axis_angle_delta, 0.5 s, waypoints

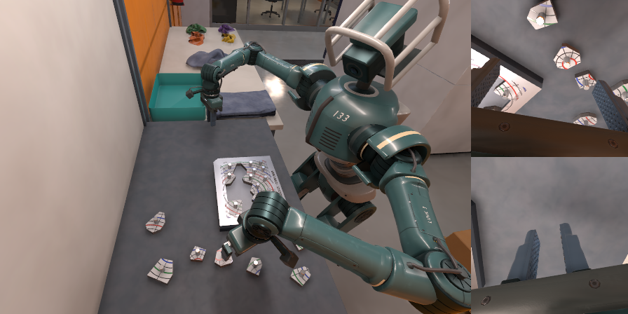R 442 -289 125, 1 1 -100, 25 -97 -1, 26. L 464 281 143, 2 -24 -97, 96 29 -5, 110. Base. Camera 598 539 693, -23 -70 -68, -96 26 6

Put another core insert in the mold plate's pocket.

right position: 0.0 0.0 0.0; rotation: -0.74 -0.19 0.64 0.2
left position: 1.7 -1.1 -0.2; rotation: 0.71 -0.02 0.70 9.3
base: 0.0 0.0 0.0
